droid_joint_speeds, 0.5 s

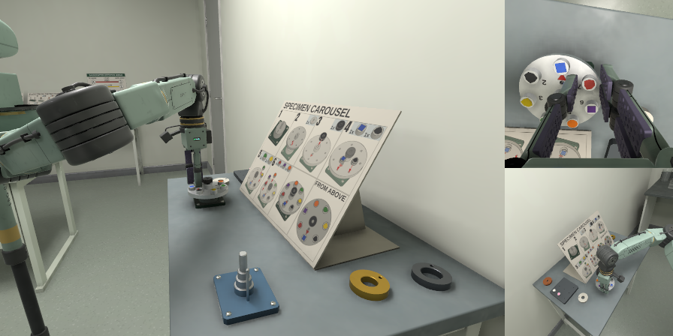R joints 57 103 -75 121 109 -95 60, 615 41 59, 0 0 -100, -12 99 0, 27. Torso joints 570. Base. Camera 548 -728 308, 28 92 -28, 96 -29 -1

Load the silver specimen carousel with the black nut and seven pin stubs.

[-0.01, 0.07, 0.14, -0.08, 0.13, -0.11, -0.02, 0.78, 0.000, 0.000, 0.000, 0.000]
